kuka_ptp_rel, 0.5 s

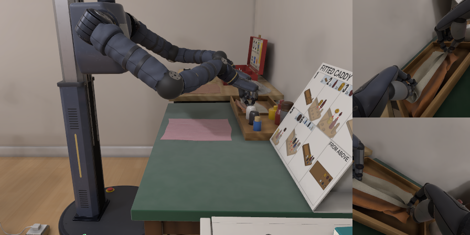R joints 53 16 -66 86 15 -69 67, 639 -5 806, 17 12 -98, 98 -1 17, 0, tips 13 39 123, 17 52 124, 7 45 63, -10 43 56, -22 42 51. L joints 49 43 -59 91 48 -45 29, 633 174 803, 12 -17 -98, -93 32 -17, 0, tips 17 -55 120, 27 -57 128, 5 -40 120, -10 -44 55, -22 -42 50. Torso joints 638. Base. Camera 453 -1313 1150, -10 95 -29, 100 9 -3

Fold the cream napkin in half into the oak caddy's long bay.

R: PTP_REL {A1 -0.22, A2 0.71, A3 0.21, A4 1.50, A5 2.71, A6 -0.70, A7 -1.77}
L: PTP_REL {A1 -1.53, A2 0.72, A3 0.94, A4 4.46, A5 -5.00, A6 -5.12, A7 7.54}
